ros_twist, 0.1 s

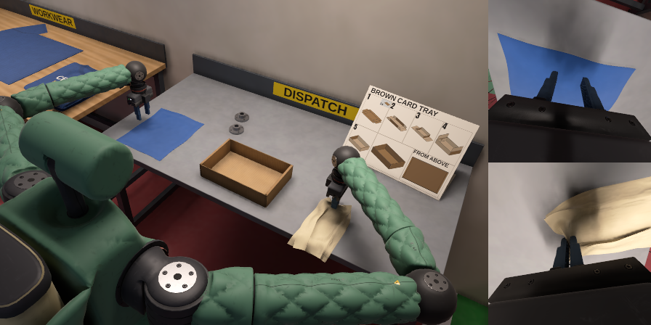R 769 -342 38, 0 0 -100, -100 -1 0, 4. L 762 578 66, 0 0 -100, 100 5 0, 45. Base. Camera -215 -585 1054, 64 41 -65, 55 -83 2

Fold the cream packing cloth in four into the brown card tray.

right_twist: {linear: {x: 0.108, y: -0.003, z: 0.000}, angular: {x: 0.00, y: 0.00, z: 0.00}}
right_gripper: {position: 0.000}
left_twist: {linear: {x: 0.000, y: 0.000, z: 0.000}, angular: {x: 0.00, y: 0.00, z: 0.00}}
left_gripper: {position: 0.045}
cmd_vel: {linear: {x: 0.000, y: 0.000}, angular: {z: 0.00}}
